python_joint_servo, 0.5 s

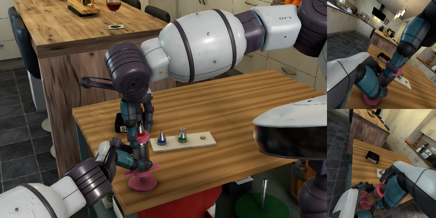R joints 158 12 -103 101 -92 98 -62, 695 104 161, -1 0 -100, 82 -57 -1, 60, tips 21 18 153, 30 98 155, 6 98 155. L joints 113 70 -79 133 38 -35 124, 695 107 84, 22 -86 -47, -97 -25 0, 39, tips 21 -26 153, 30 -84 154, 5 -85 154. Torso joints 274. Camera -120 368 647, 83 -34 -44, -39 -92 -3
right.servo_j([2.764, 0.211, -1.790, 1.768, -1.600, 1.708, -1.074])
right.gripper.move(0.060)
right.move_thumb(0.021, 0.018, 0.153)
right.move_index(0.030, 0.098, 0.155)
right.move_middle(0.006, 0.098, 0.155)
left.servo_j([1.970, 1.225, -1.385, 2.314, 0.669, -0.617, 2.172])
left.gripper.move(0.039)
left.move_thumb(0.021, -0.026, 0.153)
left.move_index(0.030, -0.084, 0.154)
left.move_middle(0.005, -0.085, 0.154)
torso.move(0.274)

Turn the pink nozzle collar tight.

right.servo_j([2.628, 0.434, -1.638, 1.921, -1.789, 1.342, -1.840])
right.gripper.move(0.042)
right.move_thumb(0.022, 0.026, 0.154)
right.move_index(0.030, 0.087, 0.155)
right.move_middle(0.006, 0.087, 0.155)
left.servo_j([1.969, 1.227, -1.385, 2.314, 0.669, -0.613, 2.173])
left.gripper.move(0.024)
left.move_thumb(0.024, -0.059, 0.144)
left.move_index(0.029, -0.064, 0.148)
left.move_middle(0.007, -0.075, 0.151)
